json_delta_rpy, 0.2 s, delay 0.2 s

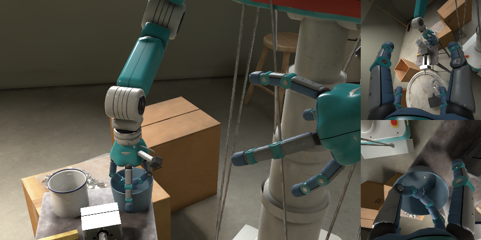R 302 -287 600, -1 0 -100, 61 -79 0, 0, tips 0 -4 111, 79 0 120, 0 5 111, -80 0 120. L 437 100 943, -13 -84 -53, -99 16 0, 126, tips 0 73 123, 73 0 123, 0 -73 123, -73 0 123. Camera 847 253 1199, -70 -52 -49, -59 81 0

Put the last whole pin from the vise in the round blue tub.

{"right": {"grip": 0.09, "thumb": {"thumb_x": 0.0, "thumb_y": -4.3, "thumb_z": -0.1}, "index": {"index_x": 9.6, "index_y": 0.0, "index_z": -6.1}, "middle": {"middle_x": 0.0, "middle_y": 3.0, "middle_z": -0.2}, "ring": {"ring_x": -9.2, "ring_y": 0.0, "ring_z": -5.7}}}
